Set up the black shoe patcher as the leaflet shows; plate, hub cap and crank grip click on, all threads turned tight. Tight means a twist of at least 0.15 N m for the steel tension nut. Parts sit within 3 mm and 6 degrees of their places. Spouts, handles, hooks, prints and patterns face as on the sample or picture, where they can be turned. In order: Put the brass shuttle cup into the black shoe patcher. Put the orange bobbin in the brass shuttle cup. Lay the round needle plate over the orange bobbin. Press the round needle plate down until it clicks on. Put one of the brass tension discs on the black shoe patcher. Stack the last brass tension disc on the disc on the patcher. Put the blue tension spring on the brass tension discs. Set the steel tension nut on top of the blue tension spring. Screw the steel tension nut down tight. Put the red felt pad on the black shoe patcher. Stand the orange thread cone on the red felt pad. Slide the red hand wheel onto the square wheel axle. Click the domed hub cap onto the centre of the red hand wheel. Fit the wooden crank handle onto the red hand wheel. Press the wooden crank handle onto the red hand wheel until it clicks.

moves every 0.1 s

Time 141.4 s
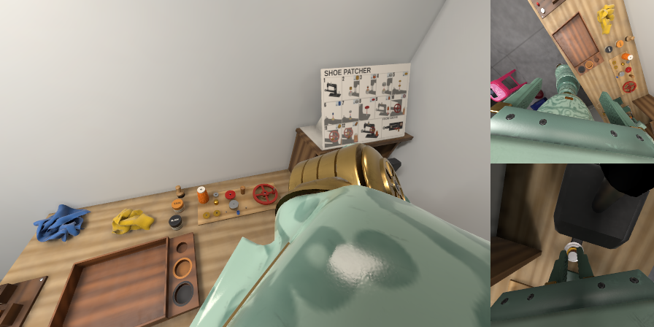C542 R605644367519597518571499429018e592598285 L421528267500600500550500586110e420491197 E440542

R499505500
R500505500
R500505500
R500505499
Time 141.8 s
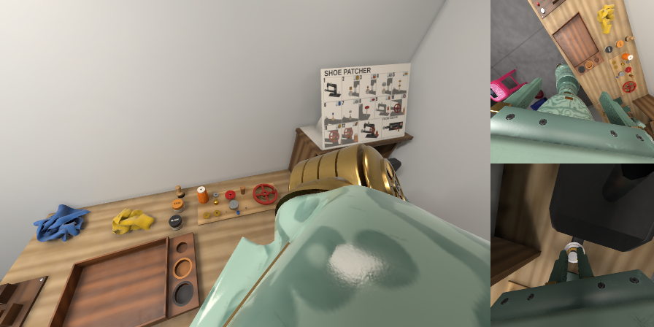C542 R605647367519597518571499429018e591599285 L421528267500600500550500586110e420491197 E440542

R500504499
R500504499
R500505500
R500505500
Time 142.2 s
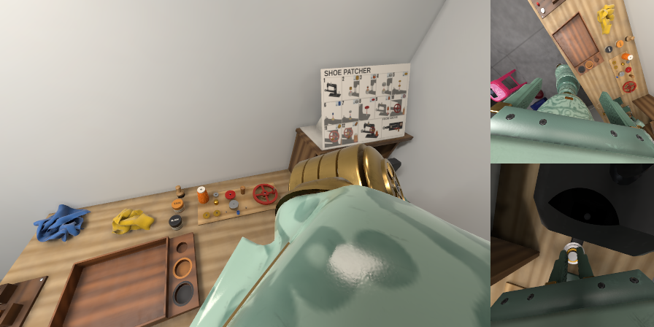C542 R605648367519597518571499429018e590600285 L421528267500600500550500586110e420491197 E440542

R500505500
R500507500499500500500
R500500500
hold
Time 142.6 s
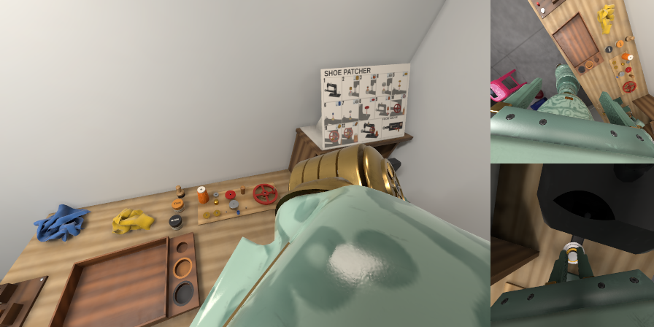C542 R605648367519597517571499429018e590600285 L421528267500600500550500586110e420491197 E440542

hold
R500500500501500500500
hold
hold
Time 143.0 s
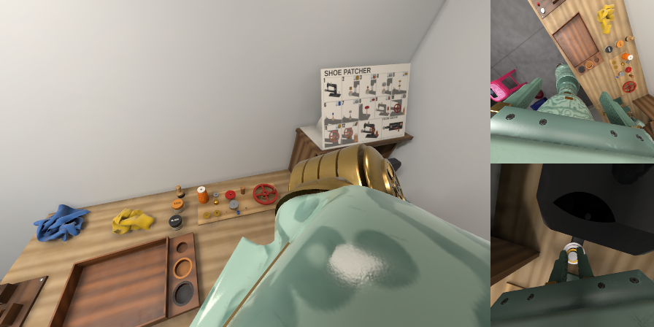C542 R605648367519596518571499429018e590600285 L421528267500600500550500586110e420491197 E440542

R500500499499500500511
hold
hold
R500500500
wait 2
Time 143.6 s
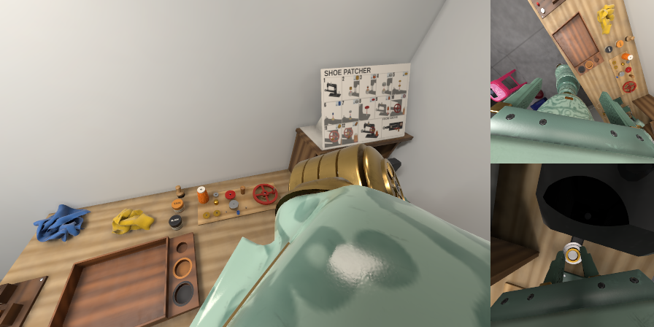C542 R605649367519597517571499429029e590600285 L421528267500600500550500586110e420491197 E440542

R500488500
R499475498
R494465494
R489459489
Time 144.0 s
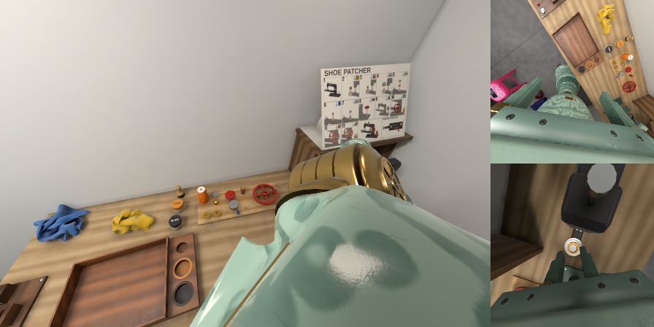C542 R603637365519597518571499429029e593596284 L421528267500600500550500586110e420491197 E440542

R486459486
R485463486
R488471489e511484496
R492481493e507489499
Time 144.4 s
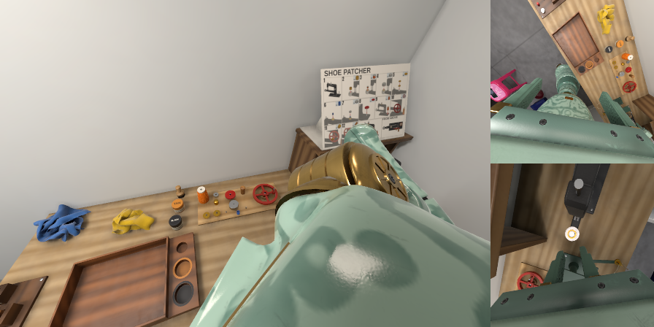C542 R597622360520596518571499429029e599588281 L421528267500600500550500586110e420491197 E440542

R497491496e505492499
R499497499
hold
hold
hold
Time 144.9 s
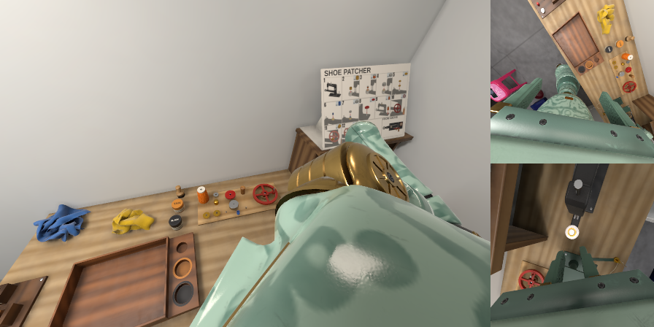C542 R597621359519597517571499429029e601586281 L421528267500600500550500586110e420491197 E440542

B504504500
B511509501
R498499499 B514511501
B510509500
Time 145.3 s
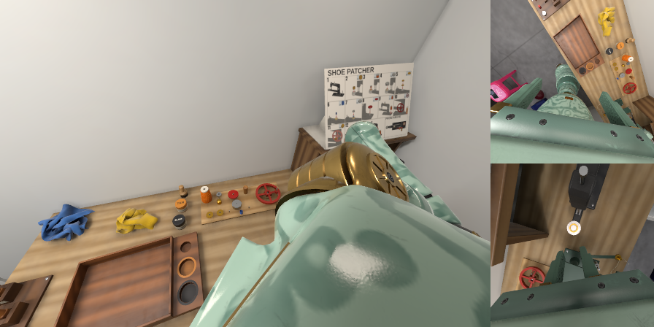C542 R597621359519597517571499429029e601586281 L421528267500600500550500586110e420491197 E440542

hold
hold
hold
hold
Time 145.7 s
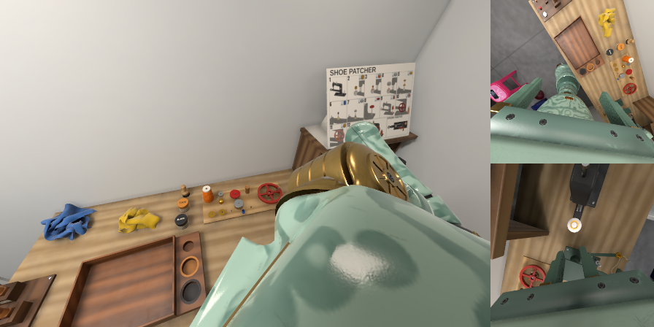C542 R596621359519597517571499429029e600586281 L421528267500600500550500586110e419491197 E440542

hold
hold
hold
hold
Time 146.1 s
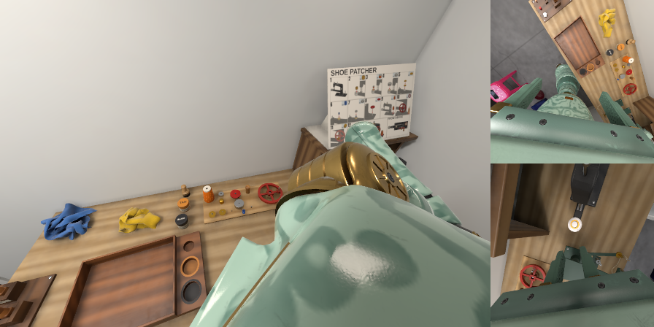C542 R597621359519597517571499429029e601586281 L421528267500600500550500586110e421491197 E440542

hold
hold
R488501500500496500527
R475502502500492500500
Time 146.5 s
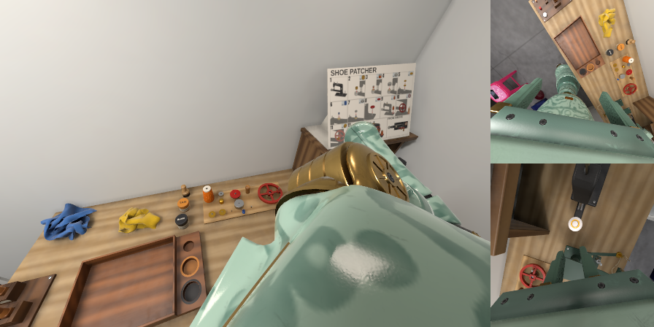C542 R595621359519597518572499431029e601586281 L421528267500600500550500586110e420491197 E440542

R462503503500488500500e497505508
R453504503500484500500e495507512
R449505503500483501500e495506515
R448506503500483501500e495506519
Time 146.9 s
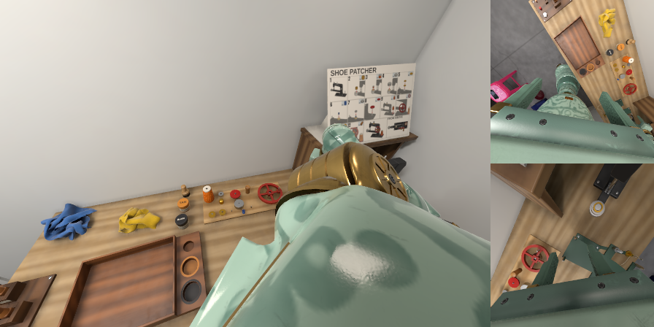C542 R575623361515597522586499448056e599589286 L421528267500600500550500586110e420491197 E440542

R448508503500482501500e493507521
R448510503500482501500e490509523
R448512503500483501500e486511525
R449513503500483501500e485511525
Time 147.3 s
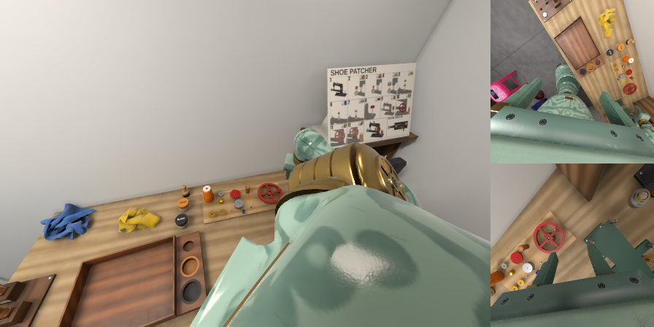C542 R552628362508597525596499473056e595592296 L421528267500600500550500586110e420491197 E440542

R450515503500483501500e483512524
R450518503500484501500e480513523
R451520503500484501500e478514521
R452522502500484501500e476515519
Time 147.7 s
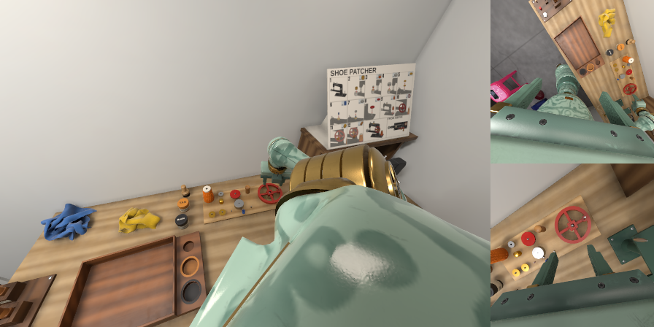C542 R530636364502597526600499498056e586598307 L421528267500600500550500586110e420491197 E440542

R453524502500484501500
R453524502500485501500
R454525502500485501500
R456527502500485501500
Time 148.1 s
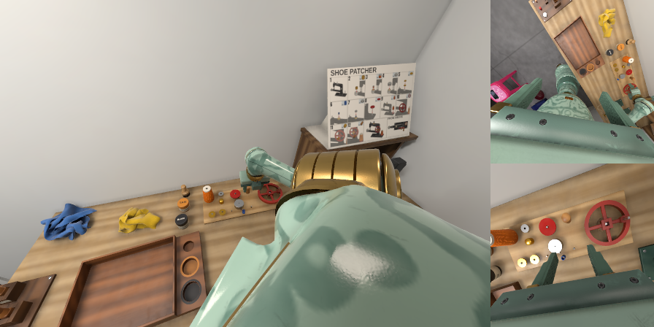C542 R510647364496597525598499521056e575604315 L421528267500600500550500586110e420491197 E440542

R463532501500488502500
R472536501500491502500
R485533500500495501500
R495525499
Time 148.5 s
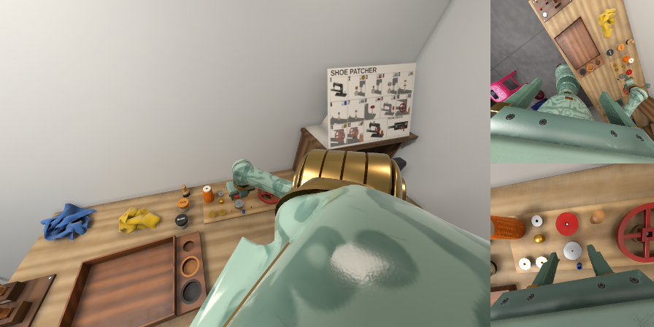C542 R497661365492597524594500535056e565608316 L421528267500600500550500586110e421491197 E440542

R499513500
hold
hold
hold
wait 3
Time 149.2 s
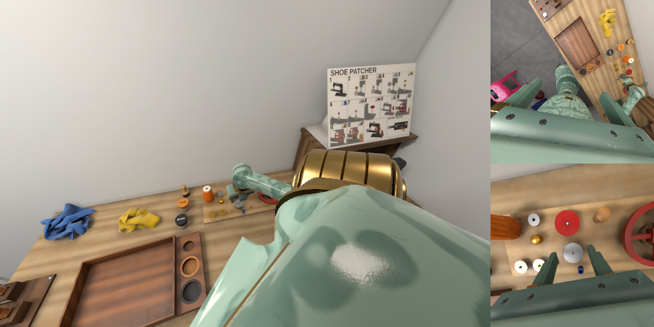C542 R497665365491597524594500535056e565609316 L421528267500600500550500586110e420491197 E440542

R500509498501499500500
R501517497
R501518498
R500516499
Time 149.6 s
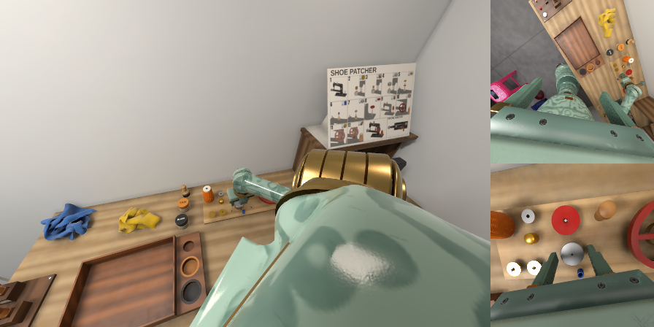C542 R497670364491597524593500536056e564610314 L421528267500600500550500586110e420491197 E440542

R500509500
hold
hold
R500500499500500500478
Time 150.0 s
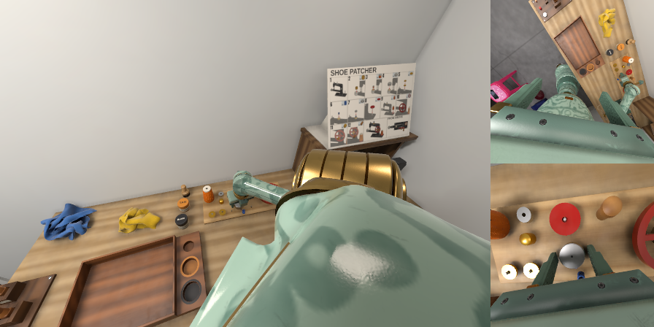C542 R497673364491596525593500536056e564611314 L421528267500600500550500586110e420491197 E440542

hold
hold
hold
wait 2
R501488500
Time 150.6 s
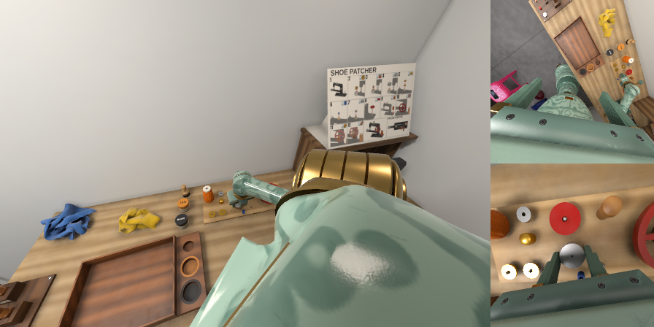C542 R497672364491597524593500536045e564611314 L421528267500600500550500586110e420491197 E440542

R501475500
R506463501500502500500
R513456503500504500500
R525459506499508500500
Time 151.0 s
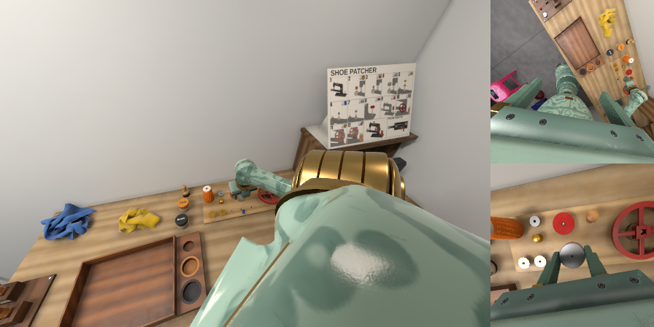C542 R501656365491596525595500532045e568608315 L421528267500600500550500586110e420491197 E440542

R535466508499512500500e521488498
R542471510500514500500e523489493
R546474510500515499500
R547476510500515499500
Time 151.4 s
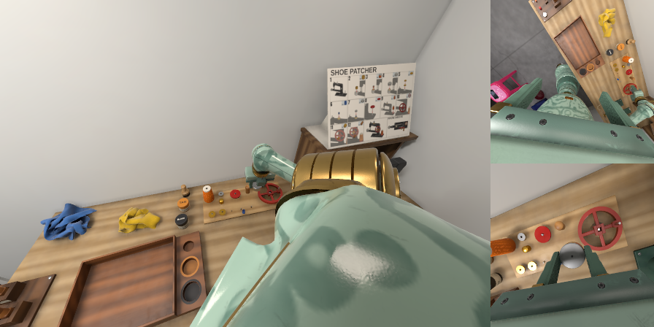C542 R520643369496597526599501511045e578602313 L421528267500600500550500586110e420491197 E440542

R547477510500516499500
R548479508500516499500
R550480505500516499500
R551482502500516500500e517491481
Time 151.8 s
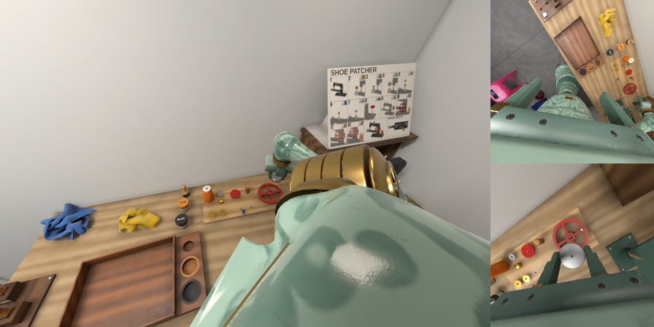C542 R540634372503597526599501487045e588596308 L421528267500600500550500586110e420491197 E440542

R551485500500516500500e515493478
R552487497500516499500e514493478
R553489494500516499500e513493477
R552491491500516499500e511494475
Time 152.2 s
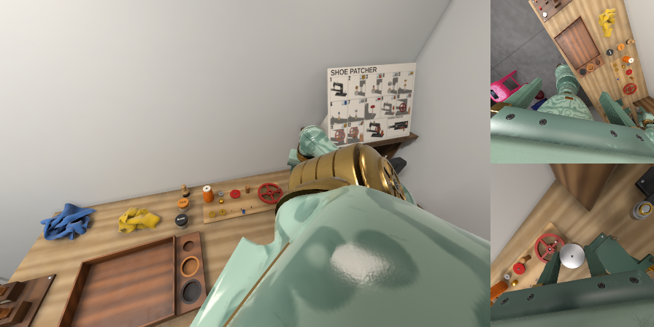C542 R563629370509597525593501464045e594593297 L421528267500600500550500586110e420491197 E440542

R552493489500516499500e509494474
R552495487500515500500e507495474
R551497486500515500500e506496475
R550498486500515499500e505496478
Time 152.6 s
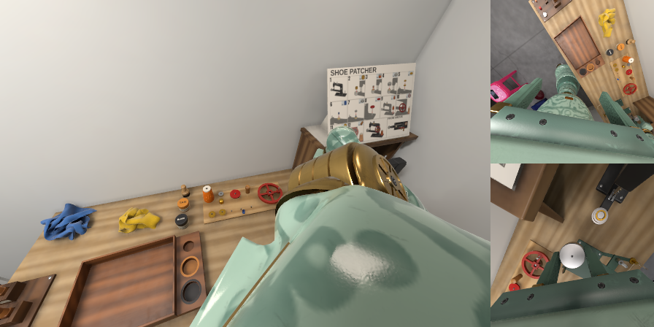C542 R585627365514597522583501444045e597591286 L421528267500600500550500586110e420491197 E440542

R550499487500514499500e503496482
R548508493500513500500e497503488
R544519499500510499500e493509497
R533529508500506499500e490514505
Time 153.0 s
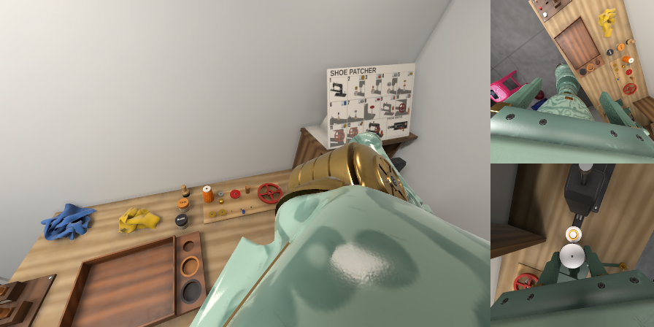C542 R606633363517597518571500430045e597592281 L421528267500600500550500586110e420491197 E440542

R523533513e488515511
R514527513
R508518509
R502509505
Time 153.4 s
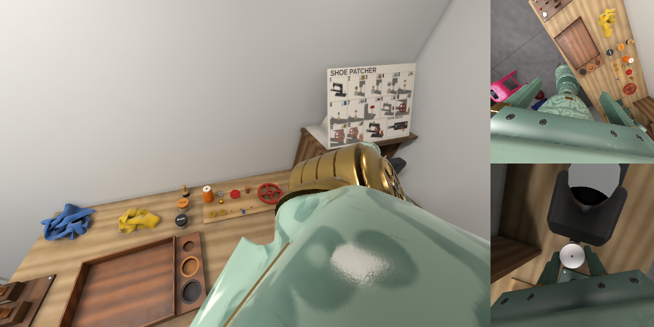C542 R611643367518597518571500429045e593597285 L421528267500600500550500586110e420491197 E440542

hold
R499500500
hold
hold
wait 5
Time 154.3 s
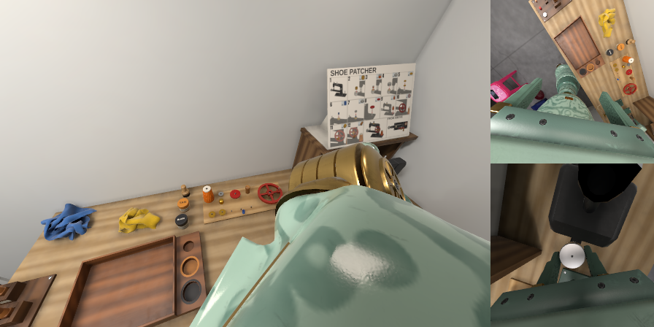C542 R611644367518597519571500430045e593597285 L421528267500600500550500586110e420491197 E440542

R500500500
R499503500
R499505500499501499500
R499505500
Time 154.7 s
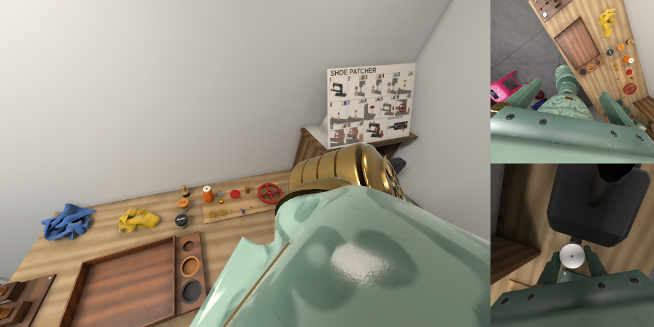C542 R611645368519597518570499429045e592598285 L421528267500600500550500586110e420491197 E440542

R498504500
R499505500
R500505500
R500505500
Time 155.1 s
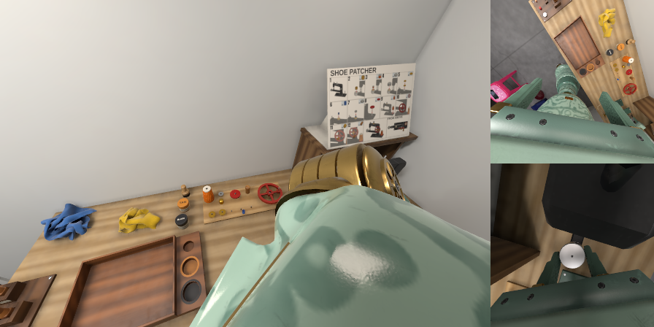C542 R611647368519597518570499429045e591599286 L421528267500600500550500586110e420491197 E440542

R500505499
R500504499
R500504500
R500506500
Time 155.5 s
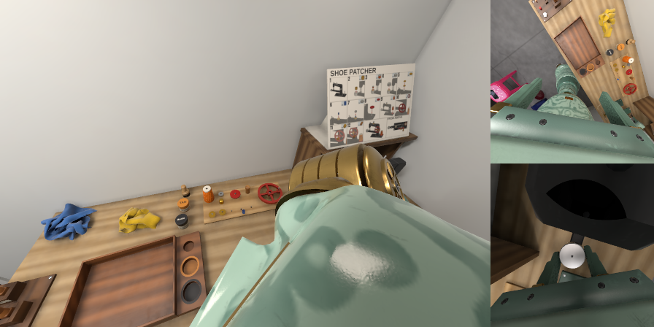C542 R611649368519596518570500429045e591599286 L421528267500600500550500586110e420491197 E440542

R500508500
R501501501500500500500
R500500500
hold
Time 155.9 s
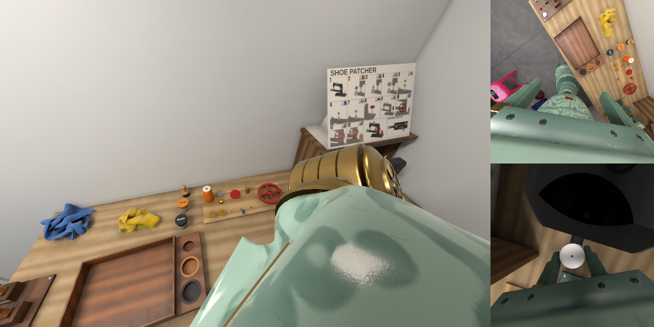C543 R611649368519596518570500429045e591599285 L421528267500600500550500586110e420491196 E440542

hold
hold
hold
R500495500499500500500
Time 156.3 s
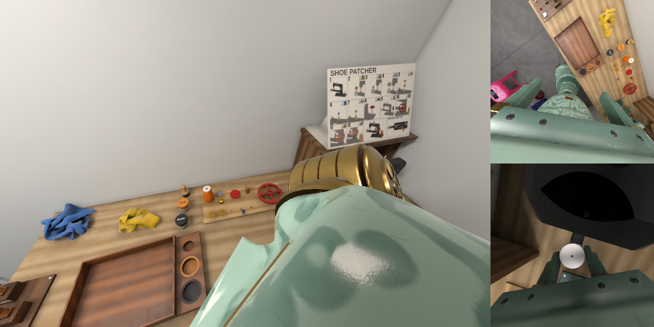C542 R611649368519597518570500429045e591599285 L421528267500600500550500586110e420491197 E440542

R500489500
R500486500
R500488500
R500493500
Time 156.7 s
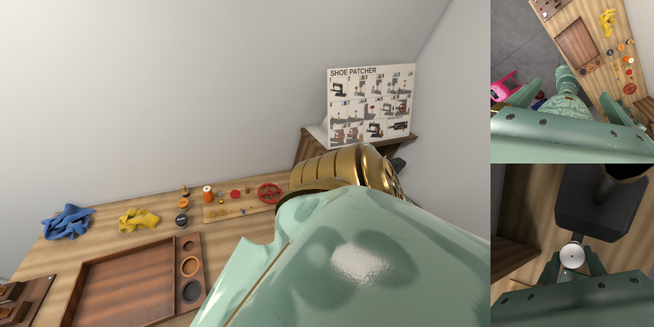C542 R611644368519597518570499429045e593597286 L421528267500600500550500586110e420491197 E440542

hold
hold
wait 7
R500501500
R500503499
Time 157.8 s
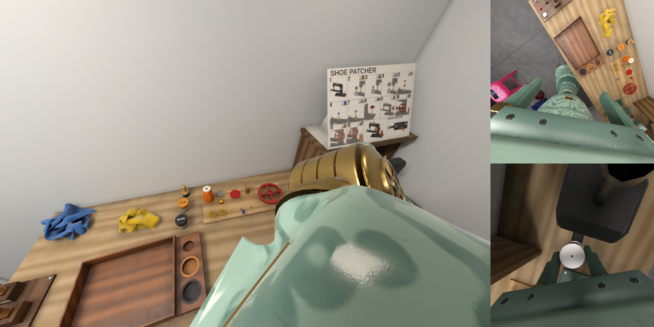C542 R610644368519597518570499429045e593597286 L421528267500600500550500586110e420491197 E440542

R500505499501500499500
R500505499
R500505499
R500505500501500500500
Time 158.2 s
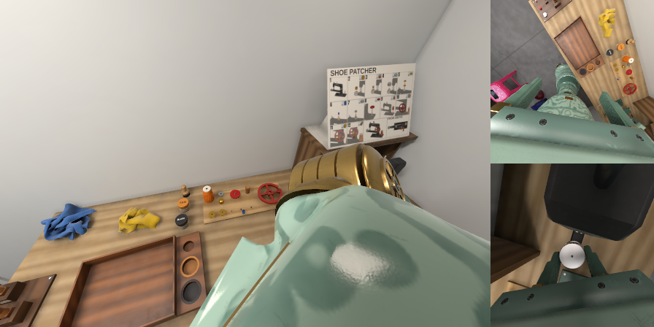C542 R610647367520596519570499429045e592598285 L421528267500600500550500586110e420491197 E440542

R501505500
R501504500
R500504500
R500504500
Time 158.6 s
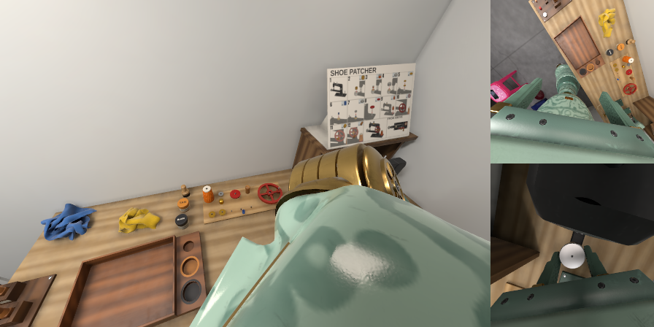C542 R611649368520596519570500429045e591599285 L421528267500600500550500586110e420491197 E440542

R500505499
R500506499
R500508499
R500500500
